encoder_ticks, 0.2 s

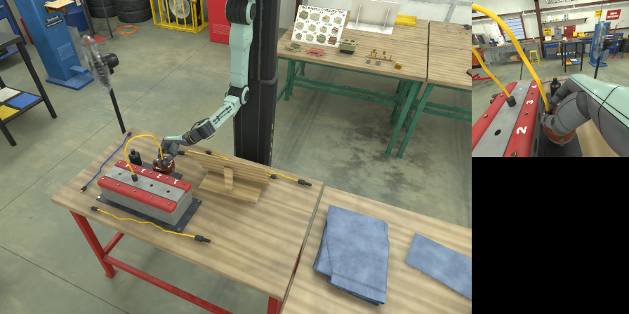R joints 2 0 97 -52 -75 123, 574 -188 158, 61 -25 -75, -31 -95 6, 2, tips 23 41 148, 23 71 150, 8 54 76, -13 52 68. Torso joints 825. Base. Camera 1439 591 1186, -67 -31 -67, -41 91 -2
2066,2044,3156,1456,1191,3453,2,23,41,148,23,71,150,8,54,76,-13,52,68,825,0,0,2048

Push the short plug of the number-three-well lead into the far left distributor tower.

2059,2048,3125,1434,1198,3473,0,27,74,134,28,38,134,8,54,76,-13,52,68,824,0,0,2048
